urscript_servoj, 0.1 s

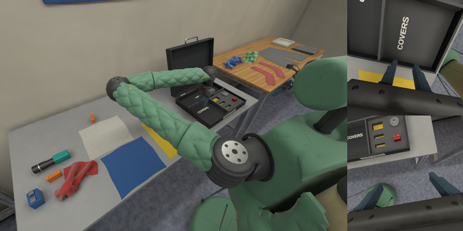R joints 111 89 -97 142 -88 75 -156, 520 -362 235, 36 22 -91, 50 -86 0, 110. L joints 95 43 -94 124 -88 87 19, 615 91 132, 1 0 -100, -89 -46 -1, 37. Torso joints 601. Base. Camera -131 481 772, 70 -18 -69, -22 -98 4
servoj([1.9434, 1.5488, -1.6862, 2.4777, -1.5435, 1.3166, -2.7167]) # right
rq_move(0) # right
servoj([1.6506, 0.7429, -1.6323, 2.1639, -1.5434, 1.5270, 0.3242]) # left
rq_move(169) # left
set_torso([0.601])
set_base([0.000, 0.000, 0.0000])

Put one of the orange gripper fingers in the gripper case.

servoj([1.9385, 1.5473, -1.6706, 2.4746, -1.5344, 1.3245, -2.7177]) # right
servoj([1.6621, 0.8580, -1.6349, 2.2239, -1.5327, 1.5391, 0.2684]) # left
set_torso([0.596])
set_base([0.000, 0.000, -0.0001])
